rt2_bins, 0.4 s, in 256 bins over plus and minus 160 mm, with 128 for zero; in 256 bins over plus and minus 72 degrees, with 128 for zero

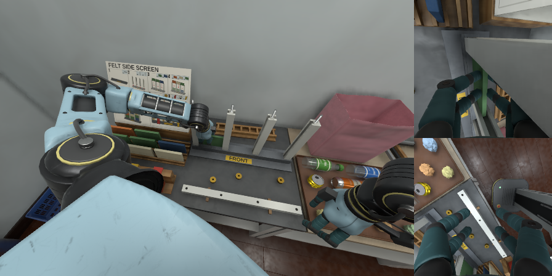R 346 -125 238, 0 0 -100, -100 0 0, 42, tips 18 -29 131, 19 29 131, -19 29 131, -19 -29 131. L 439 327 119, 37 12 -92, 80 46 38, 5, tips 18 12 131, 19 -9 129, -19 -9 129, -19 13 131. Base. Head 41 52. Camera 110 49 662, 46 40 -79, 65 -76 0

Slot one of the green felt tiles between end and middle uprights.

0 128 128 128 128 128 128 158 128 128 128 128 128 128 128 128 128 128 128 128 128 128 128 128 128 128 214 128 138 130 128 118 130 128 118 130 128 140 131 128 128 128 128 128
